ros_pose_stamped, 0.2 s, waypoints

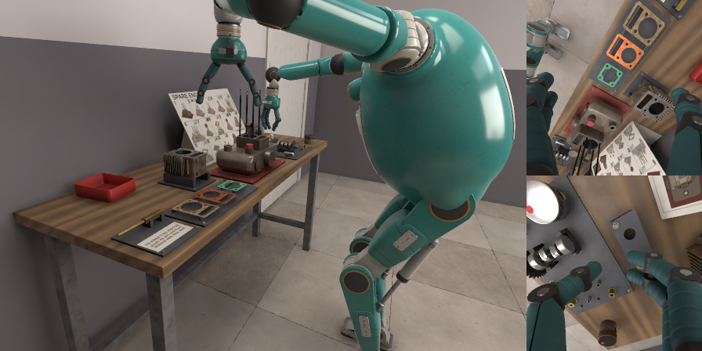R 594 -334 784, 0 0 -100, 90 -43 0, 27, tips 0 -23 145, 12 22 146, -12 22 146. L 444 305 973, 0 -1 -100, 87 50 0, 126, tips 0 75 145, 12 -74 147, -12 -74 147. Base. Camera 7 1038 1063, 39 -86 -33, -91 -42 4
right_pose: {position: {x: 0.5943, y: -0.3336, z: 0.7841}, orientation: {x: -0.846, y: -0.533, z: -0.001, w: 0.001}}
right_gripper: {position: 0.0273}
right_thumb: {thumb_x: 0.0000, thumb_y: -0.0226, thumb_z: 0.1452}
right_index: {index_x: 0.0115, index_y: 0.0218, index_z: 0.1464}
right_middle: {middle_x: -0.0115, middle_y: 0.0216, middle_z: 0.1463}
left_pose: {position: {x: 0.4443, y: 0.3049, z: 0.9730}, orientation: {x: 0.500, y: 0.866, z: -0.003, w: 0.004}}
left_gripper: {position: 0.1261}
left_thumb: {thumb_x: 0.0000, thumb_y: 0.0751, thumb_z: 0.1455}
left_index: {index_x: 0.0115, index_y: -0.0740, index_z: 0.1466}
left_middle: {middle_x: -0.0115, middle_y: -0.0740, middle_z: 0.1466}
base: {forward: 0.0000, left: 0.0000, turn_left: 0.000}

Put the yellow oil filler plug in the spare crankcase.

right_pose: {position: {x: 0.6176, y: -0.3708, z: 0.7758}, orientation: {x: -0.860, y: -0.511, z: -0.003, w: -0.001}}
right_gripper: {position: 0.0276}
right_index: {index_x: 0.0115, index_y: 0.0215, index_z: 0.1464}
right_middle: {middle_x: -0.0115, middle_y: 0.0214, middle_z: 0.1464}
left_pose: {position: {x: 0.4443, y: 0.3051, z: 0.9729}, orientation: {x: 0.500, y: 0.866, z: -0.003, w: 0.004}}
left_thumb: {thumb_x: 0.0000, thumb_y: 0.0751, thumb_z: 0.1454}
base: {forward: 0.0001, left: 0.0000, turn_left: 0.000}
